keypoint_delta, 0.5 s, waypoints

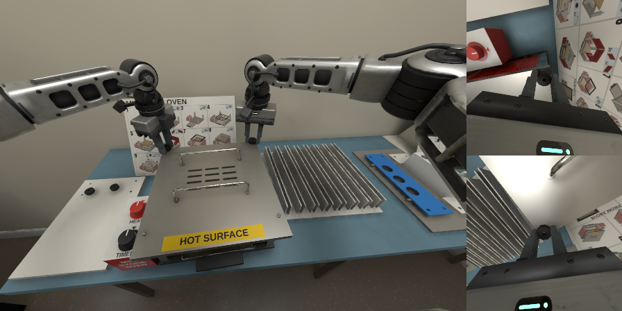R 66 309 423, 0 100 1, -98 0 19, 25. L -213 311 384, 0 100 0, 30 0 95, 27. Base. Head -8 42. Camera 1347, 0 67 74, 100 0 0

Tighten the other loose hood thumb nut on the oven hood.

R502501498461500486540500508 L501500499506500459494500542 B500500500 E500499
